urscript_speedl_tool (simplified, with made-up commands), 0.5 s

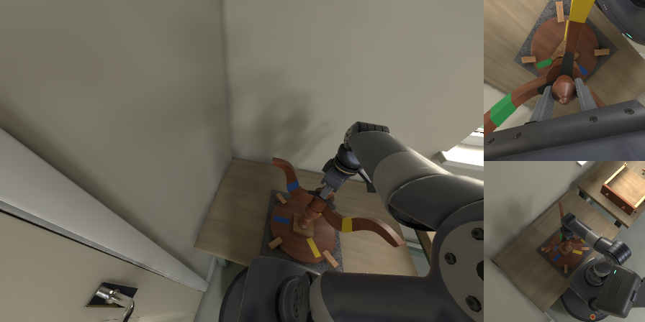R 285 463 288, 0 100 0, -76 0 -65, 36. Base. Camera 785, 0 74 67, 100 0 0

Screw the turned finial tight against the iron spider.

speedl(in_tool([0.000, 0.000, 0.000, -0.01, 0.01, -0.01]), a=5)
rq_move(143)
set_base([0.000, 0.000, 0.000])
